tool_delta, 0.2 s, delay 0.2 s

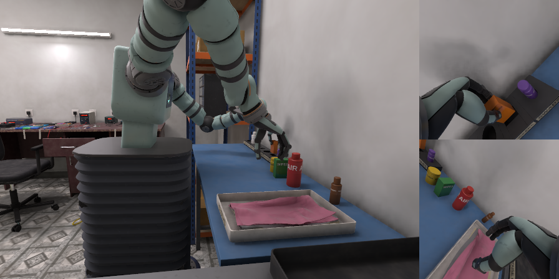R 170 157 588, 0 100 0, 100 0 8, 49, tips 12 9 104, 18 70 105, 4 70 105. L 327 216 1055, 0 100 0, -99 0 -12, 16, tips 13 -24 104, 18 -52 106, 3 -52 106. Base. Camera 308, 0 19 98, 100 -1 0

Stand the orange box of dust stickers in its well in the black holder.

R500500500500500500501t500500500i500500500m500500500 L500501505500500500485t501490498i499505499m500503499 B500500500
